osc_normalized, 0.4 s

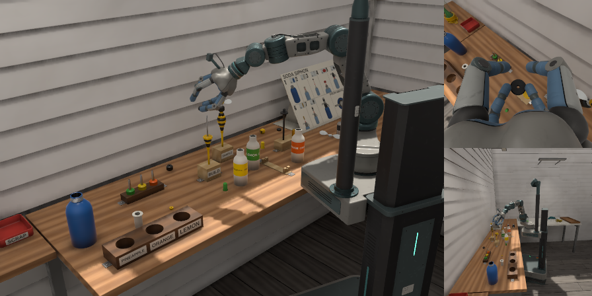R 418 460 332, 38 66 -64, 39 -75 -54, 51, tips 0 -34 158, 35 0 157, 0 36 157, -35 0 157. Base. Camera -1090 977 859, 85 -34 -41, -38 -92 -3

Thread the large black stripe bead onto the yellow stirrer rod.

[0.082, -0.265, -0.120, 0.003, 0.005, -0.017, 0.55, 0.000, 0.000, 0.000, 0.000, 0.000, 0.000, 0.000, 0.000, 0.000, 0.000, 0.000, 0.000, 0.000, 0.000, 0.000]
